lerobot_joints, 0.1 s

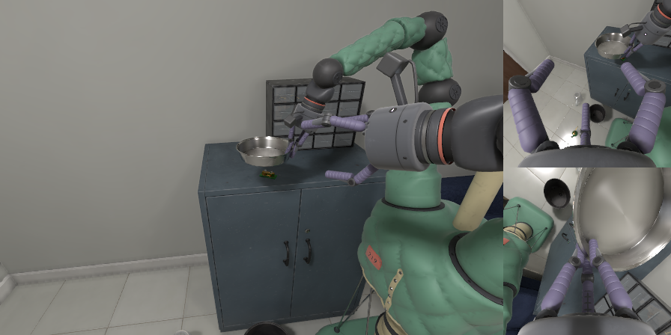R joints -9 -31 37 109 -34 52 131, 400 -236 1127, 33 -7 -94, 90 -28 34, 8. L joints -1 -21 19 118 65 47 95, 436 62 1285, 47 -82 -31, -75 -56 36, 102. Torso joints 220. Camera 607 418 1436, -11 -88 -47, -99 14 -2
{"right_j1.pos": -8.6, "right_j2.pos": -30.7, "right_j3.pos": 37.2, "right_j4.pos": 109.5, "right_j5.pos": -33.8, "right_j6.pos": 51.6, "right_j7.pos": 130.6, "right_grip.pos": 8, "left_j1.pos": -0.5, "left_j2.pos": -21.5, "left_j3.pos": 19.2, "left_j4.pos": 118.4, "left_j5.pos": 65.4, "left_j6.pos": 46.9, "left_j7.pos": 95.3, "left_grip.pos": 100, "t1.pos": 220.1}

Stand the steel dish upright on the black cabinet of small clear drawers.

{"right_j1.pos": -11.4, "right_j2.pos": -33.3, "right_j3.pos": 32.5, "right_j4.pos": 106.0, "right_j5.pos": -34.7, "right_j6.pos": 64.0, "right_j7.pos": 138.7, "right_grip.pos": 1, "left_j1.pos": -0.5, "left_j2.pos": -21.5, "left_j3.pos": 19.2, "left_j4.pos": 118.4, "left_j5.pos": 65.4, "left_j6.pos": 46.8, "left_j7.pos": 95.2, "left_grip.pos": 100, "t1.pos": 220.2}
